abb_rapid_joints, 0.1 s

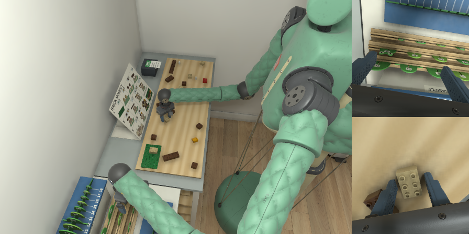R joints 12 12 -22 90 15 -96 60, 687 -162 790, 0 0 -100, 62 78 0, 48. L joints 31 65 -44 105 67 -86 32, 671 495 1028, 0 0 -100, 0 100 0, 110. Torso joints 945. Base. Camera 358 891 2112, 16 -62 -77, -97 -23 -1
T_ROB_R: MoveAbsJ [11.5,11.7,-21.6,90.1,15.0,-96.0,59.9], vmax, fine, tool0;
T_ROB_R: g_MoveTo 47.6;
T_ROB_L: MoveAbsJ [31.1,65.3,-44.4,105.4,66.6,-85.5,31.6], vmax, fine, tool0;
T_ROB_L: g_MoveTo 110.0;
Set_torso [945.2];
Set_base [0.0,0.0,0.0];

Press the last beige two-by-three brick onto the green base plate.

T_ROB_R: MoveAbsJ [11.6,11.6,-21.6,90.2,15.0,-96.1,60.0], vmax, fine, tool0;
T_ROB_R: g_MoveTo 10.2;
Set_base [0.0,0.2,0.0];
